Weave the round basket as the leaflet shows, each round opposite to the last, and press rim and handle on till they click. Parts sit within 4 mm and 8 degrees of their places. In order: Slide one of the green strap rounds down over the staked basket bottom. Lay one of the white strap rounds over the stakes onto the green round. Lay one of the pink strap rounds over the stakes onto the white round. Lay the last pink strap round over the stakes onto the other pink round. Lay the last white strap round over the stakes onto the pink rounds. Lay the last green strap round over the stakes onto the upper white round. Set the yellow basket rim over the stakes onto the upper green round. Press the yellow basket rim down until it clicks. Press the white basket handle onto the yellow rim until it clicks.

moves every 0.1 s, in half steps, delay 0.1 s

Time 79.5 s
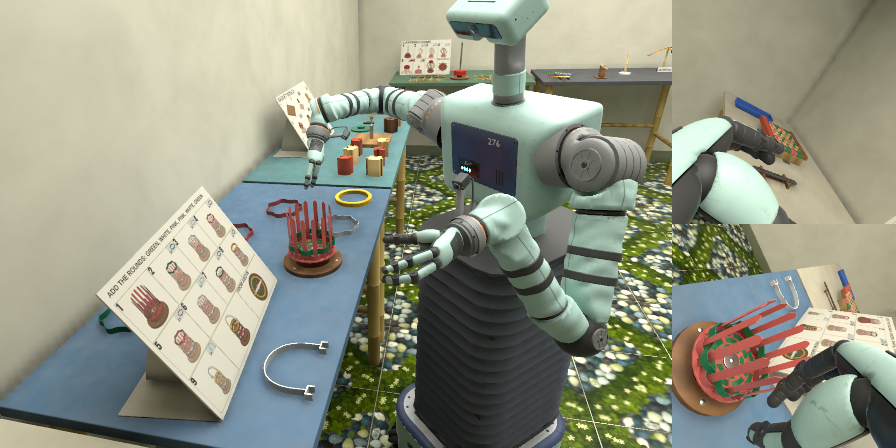C527 R480611538474596500495499400026t517524605i518553605m503573605e537573615 L518583391402515509510503599080t513510603i518411604m503411605e607638408

R511538548502466501500
R511542548503466499500
R509546547502466501500
R510548550502468501500
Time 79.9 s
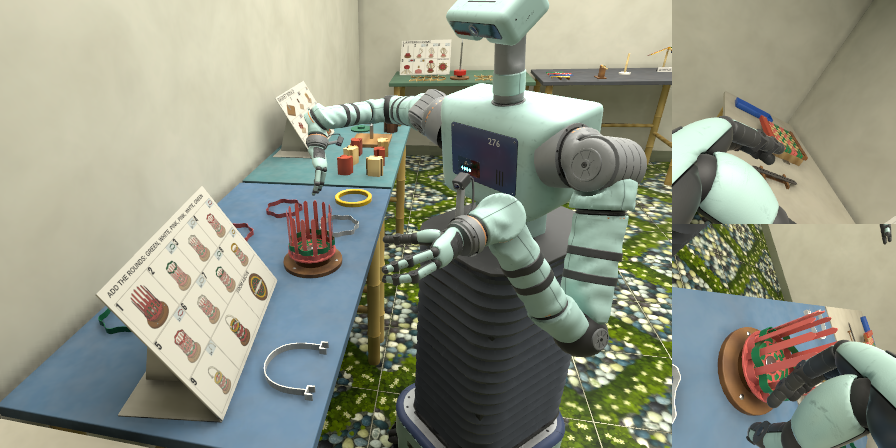C527 R481621549473596493522499402026t517524605i518553605m503573605e543581616 L518583392401515509510503599080t513510603i518411604m503411605e607638408

R511548551502470501500
R510548550502472501500
R508540542503478499500
R506528531503484499500
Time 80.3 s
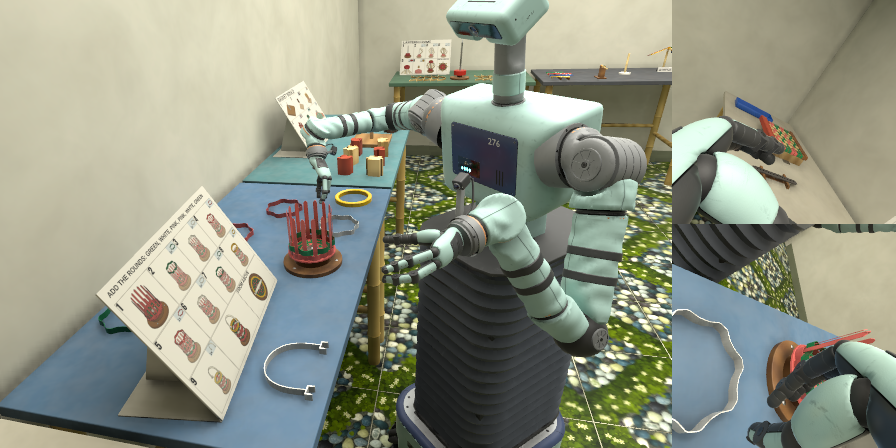C527 R483632560475596487543499410026t517524605i518553605m503573605e546587616 L518583392402515509510503599080t513510603i518411604m503411605e607638408

R506514516
R504502505
hold
hold
